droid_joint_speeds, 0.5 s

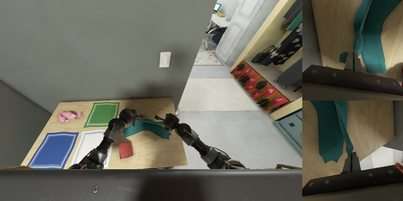R joints 12 14 -43 104 -7 -88 -31, 466 -125 873, 39 -6 -92, 91 -13 40, 2. L joints 9 6 -24 100 -19 -82 -54, 502 130 873, 39 -5 -92, -91 13 -40, 2. Torso joints 902. Base. Head 0 52. Camera 126 0 1591, 61 0 -79, 0 -100 0

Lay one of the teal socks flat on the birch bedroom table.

[0.50, 0.37, -1.30, 0.00, 0.43, 0.19, 0.82, 1.00, -0.01, 0.49, -0.81, 0.09, 0.73, 0.42, 0.18, 1.00, 0.001, 0.000, 0.000, 0.000, 0.00, 0.00]
